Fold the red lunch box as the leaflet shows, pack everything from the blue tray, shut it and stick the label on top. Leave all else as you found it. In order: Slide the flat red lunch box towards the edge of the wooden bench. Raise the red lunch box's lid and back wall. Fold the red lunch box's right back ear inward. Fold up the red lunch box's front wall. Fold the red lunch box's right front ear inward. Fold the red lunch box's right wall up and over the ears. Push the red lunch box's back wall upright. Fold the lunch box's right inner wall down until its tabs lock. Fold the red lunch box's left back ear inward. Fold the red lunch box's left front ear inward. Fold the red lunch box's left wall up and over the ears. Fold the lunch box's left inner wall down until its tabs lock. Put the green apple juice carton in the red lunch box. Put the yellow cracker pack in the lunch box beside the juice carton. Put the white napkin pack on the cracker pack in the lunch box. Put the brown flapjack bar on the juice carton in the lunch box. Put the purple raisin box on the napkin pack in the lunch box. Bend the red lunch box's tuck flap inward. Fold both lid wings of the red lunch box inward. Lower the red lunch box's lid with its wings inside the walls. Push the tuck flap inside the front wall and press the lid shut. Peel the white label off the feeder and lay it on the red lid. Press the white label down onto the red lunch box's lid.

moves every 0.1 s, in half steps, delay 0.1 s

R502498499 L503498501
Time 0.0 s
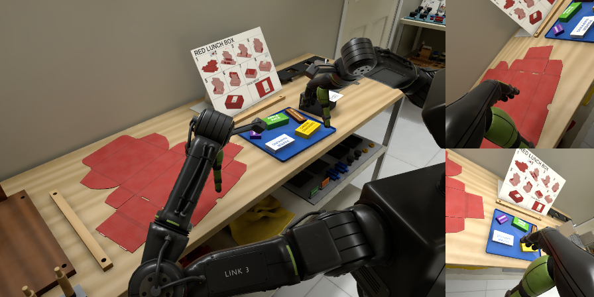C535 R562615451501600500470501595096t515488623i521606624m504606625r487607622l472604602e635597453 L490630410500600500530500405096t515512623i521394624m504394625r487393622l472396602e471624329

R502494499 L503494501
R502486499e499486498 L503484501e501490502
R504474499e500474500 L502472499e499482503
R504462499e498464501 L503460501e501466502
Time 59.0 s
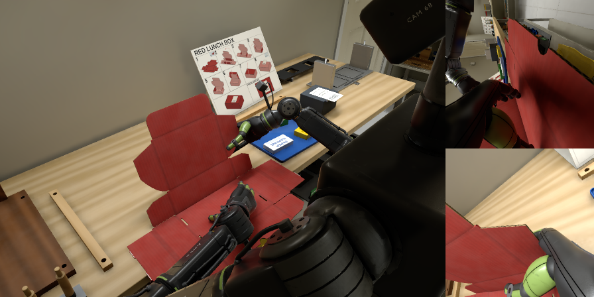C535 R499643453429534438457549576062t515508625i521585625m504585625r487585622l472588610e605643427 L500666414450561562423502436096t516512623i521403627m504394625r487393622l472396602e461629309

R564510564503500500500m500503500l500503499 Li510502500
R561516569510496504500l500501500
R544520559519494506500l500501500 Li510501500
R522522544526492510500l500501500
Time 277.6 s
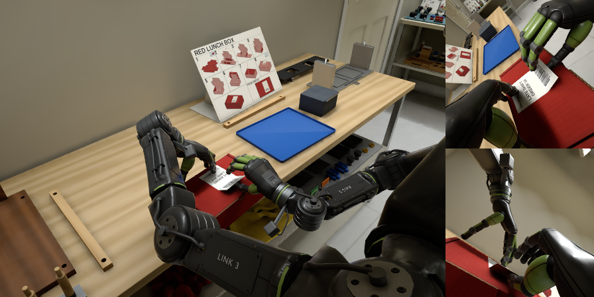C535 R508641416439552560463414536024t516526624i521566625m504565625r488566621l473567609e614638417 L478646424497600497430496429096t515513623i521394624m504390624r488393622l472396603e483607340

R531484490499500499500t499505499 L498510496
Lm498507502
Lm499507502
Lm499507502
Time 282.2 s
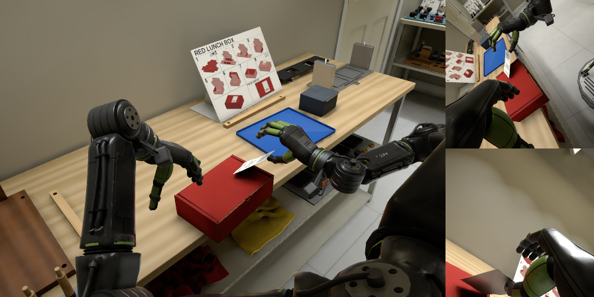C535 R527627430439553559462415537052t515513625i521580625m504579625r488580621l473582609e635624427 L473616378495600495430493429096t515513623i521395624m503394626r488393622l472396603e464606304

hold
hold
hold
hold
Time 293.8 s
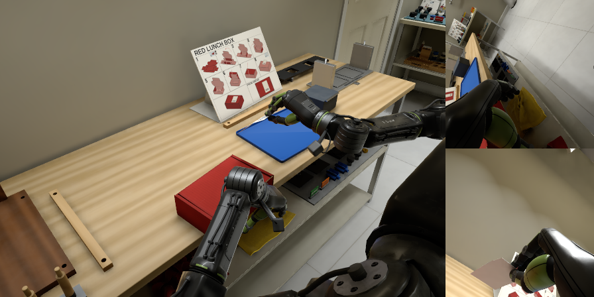C535 R530609444439553559463415537000t515532624i520546624m504546625r488547622l472549610e641611433 L522662398480597517418493444096t515513623i521395624m503394626r488393622l472396603e483633312

hold
hold
hold
hold
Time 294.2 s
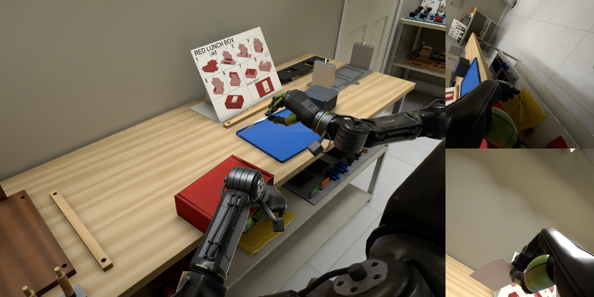C535 R530609444439553559463415537000t515532624i520546624m504546625r488547622l472549610e641611433 L522662398480597517418493444096t515513623i521395624m503394626r488393622l472396603e483633312

Ri501501500m501499499 L488498508
L477498520
L473498524
Rt501504499i500502501 L473498521
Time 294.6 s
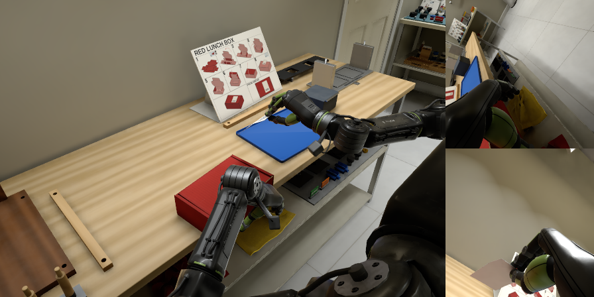C535 R530609444439553559462415537000t515532624i521545624m504546625r488547622l472549610e641611433 L519662401480597517418493444096t515513623i521395624m503394626r488393622l472396603e483631314

L473496521
L473498521
L473498521
Rt500502500i500498500 L472498523
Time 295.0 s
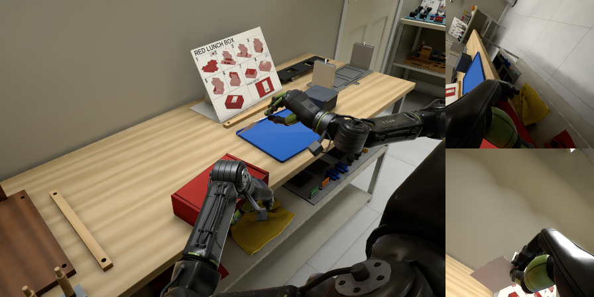C535 R530609444439553559463415537000t515533624i521547625m504546625r488547622l472549610e641611433 L514662405480597517418493444096t516513623i521395624m503394626r488393622l473396602e483630317

L472498523
L474498523l499499499
Ri500499500 L478498518t499499500l498499499
L484498512500502500500
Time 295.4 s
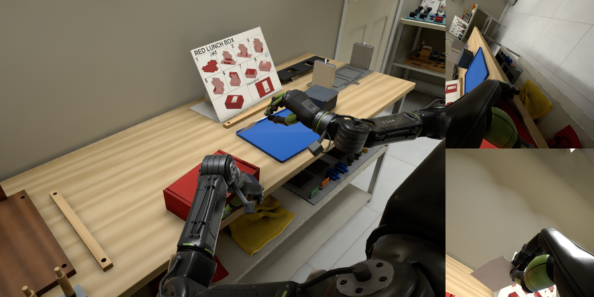C535 R530609444439553559462415537000t515533624i521547624m504546625r488547622l472549610e641611433 L508662411480597517418493444096t516513623i521395624m503394626r488393622l473396603e482628320

L496492499
L508482485t498500500
L504456471t499501500l500497498
L494428462
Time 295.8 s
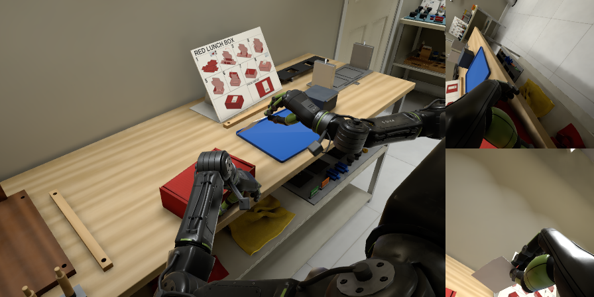C535 R530610445439553559462415537000t515533624i521547625m504546625r488547622l472549610e641611433 L507660412480597517417493444096t515512623i521395624m503394626r488393622l472398604e482627321

L478412459500498500500
L462410458497496497500
L441420461494492495500t501500501
L423436463491488492500
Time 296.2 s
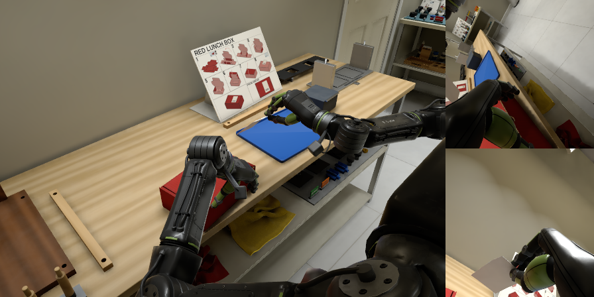C535 R530609444439553559463415537000t515533624i521547625m504546625r488547622l472549610e641611433 L501641402481597516418493443096t514513623i521395624m503394626r488393622l473398603e474619315

L410448463488486489500
L404454463485484489500t500499501
L405456466485482489500
L405456466485482489500
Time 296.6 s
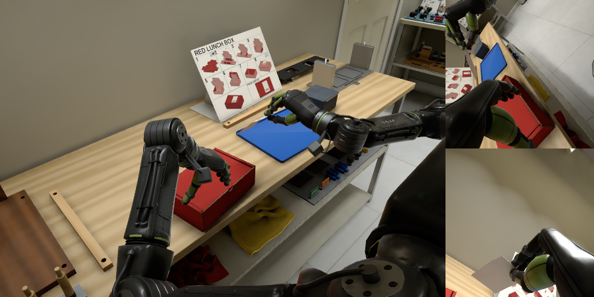C535 R529609444439553559462415537000t515533624i521547625m504546625r488547622l472549610e641611433 L484631395486599507424494436096t515512623i521395624m503394626r488393622l473398603e469613311

L406458464485482489500
L412460467487484491500
L445474478494490495500
L483490492
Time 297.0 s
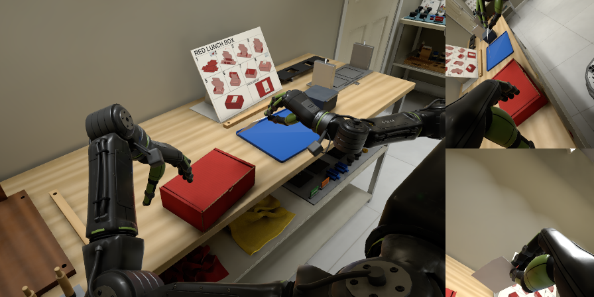C535 R529609444439553559462415537000t515533624i521547625m504546625r488547622l472549610e641611433 L464622388495600496432493427096t515512623i521395624m503394626r488393622l473398603e465604310

L501498499499500501500
hold
hold
hold
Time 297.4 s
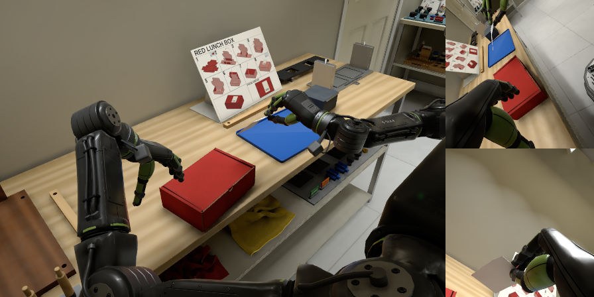C535 R530609444439553559462415537000t515533624i521547625m504546625r488547622l472549610e641611433 L462621387495600495433493426096t515512623i521395624m503394626r488393622l473398603e465603310

R500498497 L501498499
R479504487503500500500 L500500503
R443512471510500498500e428536500 L501506511500498500500
R415520457514500496500e396548496 L498512517
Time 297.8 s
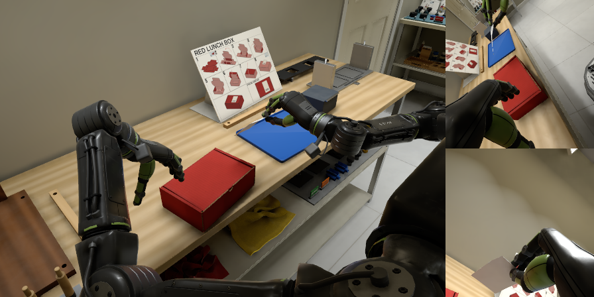C535 R526610443439552560462415536000t515533624i521547625m504546625r488547622l472549610e639612433 L462621387495600494433493426096t515512623i521395624m503394626r488393622l473398603e465603310

R407524454515502498500e390550488 L497514519500498500500
R417530458514502496500e405544480 L498512517500496500500
R436532464513502498500e428532479 L501510517
R450534472508500500500 L501510517501498501500
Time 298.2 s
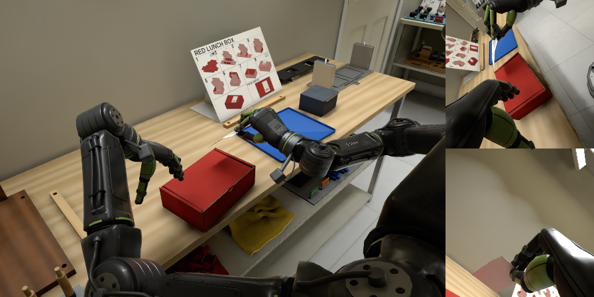C535 R506617433441546567460412526000t515533624i521547625m504546625r488547622l472549610e613624429 L461625392496600494435493424096t515512623i521395624m503394626r488393622l473398603e466603314

R456538477506500500500 L500512518501496501500
R458542478507500498500 L501512520
R458542478507500498500 L501512520500498500500
R468532482506500500500 L501508514500498500500
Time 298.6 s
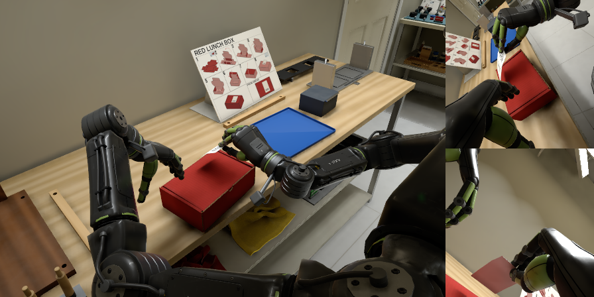C535 R497625429442543569460411522000t515533624i521547625m504546625r488547622l472549610e606628425 L460628396496600494437493423096t515512623i521395624m503394626r488393622l473398603e467604316

L500502506
R500500497
hold
hold
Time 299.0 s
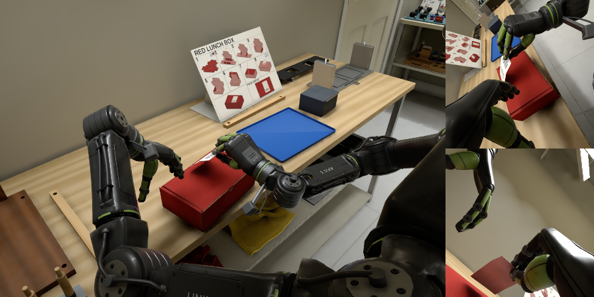C535 R494628427442542570460411520000t515533624i521547625m504546625r488547622l472549610e602631422 L460629398496600494437493422096t515512623i521395624m503394626r488393622l473398603e468604318

Rt501503499
hold
R504498501
hold
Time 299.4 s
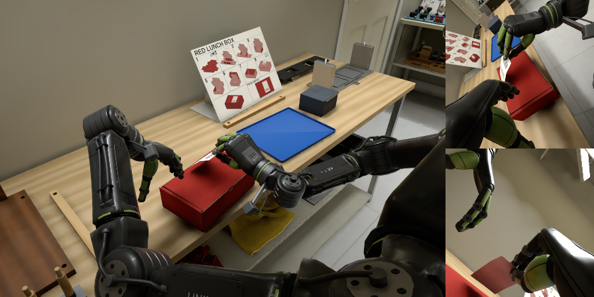C535 R494628427442542570459411520000t516533624i521547625m504546625r488547622l472549610e602630423 L460629398496600494437493422096t515512623i521395624m503394626r488393622l473398603e468604318

hold
hold
R501504501 L506502505
R501512501 L508506512
R503516500e499500499 L509508516
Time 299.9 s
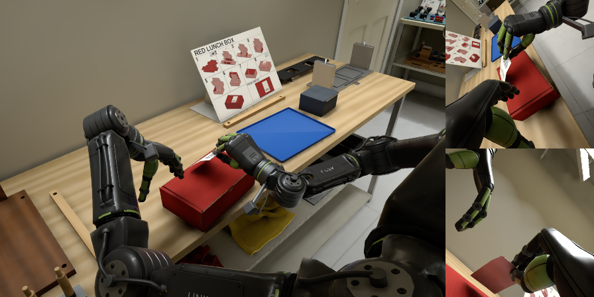C535 R494629427442542570460411520000t516533624i521547625m504546625r488547622l472549610e603631422 L461629398496600494437493422096t515512623i521395624m503394626r488393622l473398603e468604319

R504516496 L509506516
R508516494 L511506515
R511518491 L509508514
R512518492 L509508514
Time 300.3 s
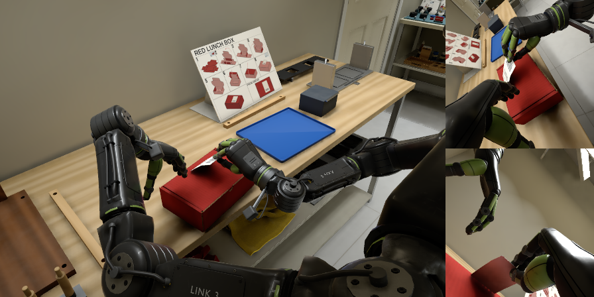C535 R495633427442542570460411520000t516533624i521547625m504546625r488547622l472549610e603631422 L462631402496600494437493422096t515512623i521395624m503394626r488393622l473398603e469604321

R511518491 L509508514
R509518492499500499500 L508508515
R509520492498500496500 L508508515
R508518494495500493500 L509506514
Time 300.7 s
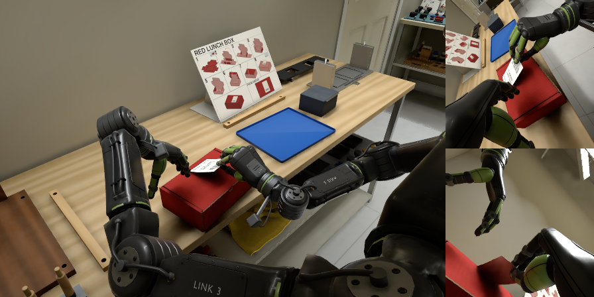C535 R497638425442543569459411521000t516533624i521547625m504546625r488547622l472549610e605634420 L463634406496600494437493422096t515512623i521395624m503394626r488393622l473398603e471605325

R508518494494500492500 L509506514
R507518495492500491500m499500500 L508506515
R504518496492500491500e500498503 L506506514
R503510497e497496503 L506504508
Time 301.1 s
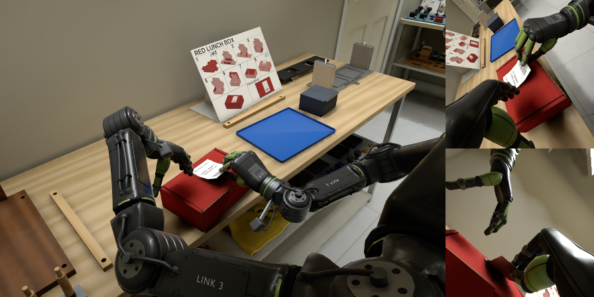C535 R498643424445550567453415525000t516533624i521547625m504546625r488547622l472549610e606634420 L465636409496600494437493422096t515512623i521395624m503394626r488393622l473398603e473604328

hold
hold
hold
hold
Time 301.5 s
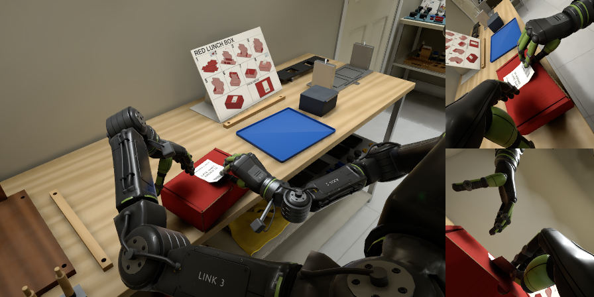C535 R499644424446551567452416526000t516533624i521547625m503546625r488547622l472549610e606634420 L465636410496600494437493422096t515512623i521395624m503394626r488393622l473398603e473605328

R501498499
hold
R500498497
hold
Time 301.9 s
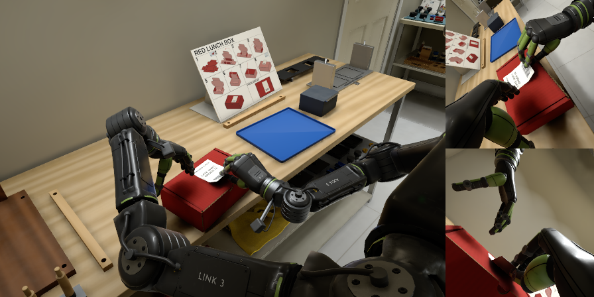C535 R499644424446551567452416526000t516533624i521547625m503546625r488547622l472549610e606634420 L465636410496600494437493422096t515512623i521395624m503394626r488393622l473398603e473605328

hold
L530504529
L556514561
L563520567
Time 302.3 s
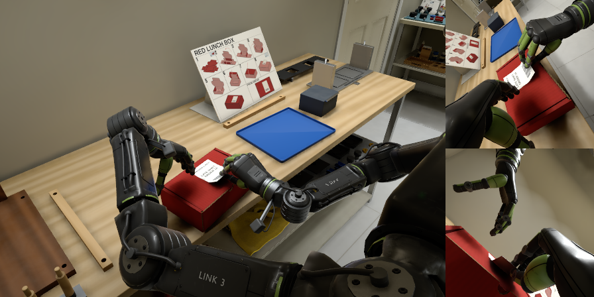C535 R498644424446551567452416526000t515533624i521547625m503546625r488547622l472549610e606634420 L467637412496600494438493422096t515512623i521395624m503394626r488393622l473398603e474605330

L551522554
L530524529
Rt499502499 L510526507
L501524496
